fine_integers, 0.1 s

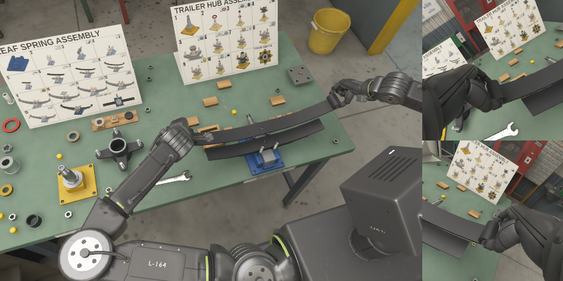R 483 -268 194, 2 26 -97, 100 -1 2, 17, tips 14 19 104, 14 57 104, 6 38 52, -8 36 47, -18 35 43. L 486 225 195, 2 -26 -97, -100 0 -2, 16, tips 14 -19 104, 13 -58 105, 6 -38 53, -8 -35 47, -18 -35 43. Base. Camera 46 322 988, 45 -17 -88, -30 -95 3
48309,-26756,19425,-20949,-20844,-2935,1659,1404,1856,10367,1378,5727,10447,569,3823,5226,-817,3633,4706,-1830,3480,4309,48562,22517,19527,20839,-20940,2913,1645,1353,-1860,10371,1334,-5777,10458,561,-3754,5315,-825,-3538,4702,-1806,-3522,4256,0,0,0

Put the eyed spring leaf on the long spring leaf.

45664,-27489,19173,-20884,-20829,-2829,186,1520,3636,9897,1479,4055,9939,572,3782,5269,-825,3652,4699,-1801,3482,4304,45923,21876,19291,20722,-20950,2922,170,1517,-3633,10002,1498,-4202,10021,561,-3706,5374,-833,-3555,4680,-1774,-3524,4253,-16,3,3
